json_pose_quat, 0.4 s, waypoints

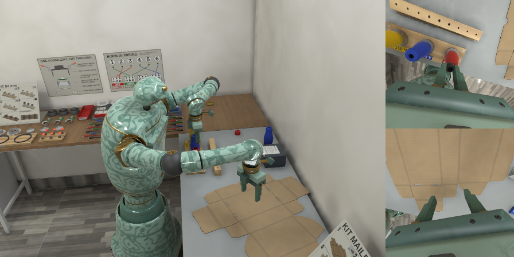R 639 -320 181, 1 1 -100, 73 -68 0, 66. L 349 67 179, 0 1 -100, 34 -94 -1, 17. Base. Camera 655 -1305 1045, -20 85 -49, 98 20 -6
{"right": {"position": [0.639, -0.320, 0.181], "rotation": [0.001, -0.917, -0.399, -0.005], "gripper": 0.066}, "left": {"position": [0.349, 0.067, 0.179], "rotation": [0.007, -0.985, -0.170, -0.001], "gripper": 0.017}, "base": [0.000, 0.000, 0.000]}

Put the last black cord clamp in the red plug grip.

{"left": {"position": [0.337, 0.051, 0.164], "rotation": [0.003, -0.985, -0.175, 0.004], "gripper": 0.000}}
